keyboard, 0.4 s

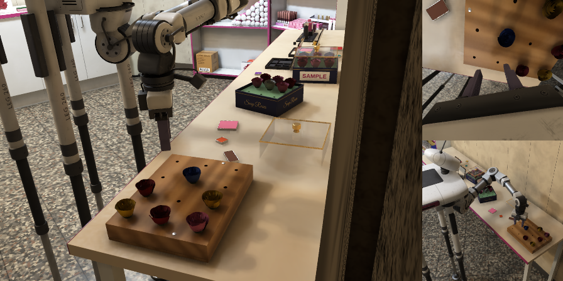R -123 382 790, 0 100 0, 8 0 -100, 48. Base. Camera 510, -3 44 90, 100 6 0

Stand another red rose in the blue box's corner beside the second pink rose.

> a32 f8 s67
